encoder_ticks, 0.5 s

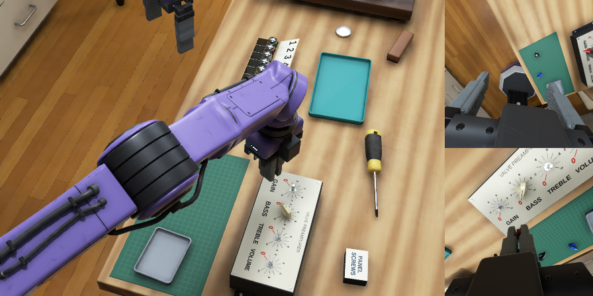R joints 110 3 28 56 -12 -72 125, 634 -134 115, 0 1 -100, -99 -16 0, 8. L joints 141 -5 17 70 17 -85 44, 583 106 305, 0 0 -100, 0 -100 0, 94. Torso joints 772. Camera 191 -632 1014, 35 51 -78, 82 -57 -1
3304,2085,2371,2689,1915,1234,3471,8,3651,1986,2246,2842,2246,1084,2545,94,772

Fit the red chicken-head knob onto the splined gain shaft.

3206,2072,2332,2507,1979,1179,3575,0,3652,1986,2246,2843,2246,1084,2545,94,772
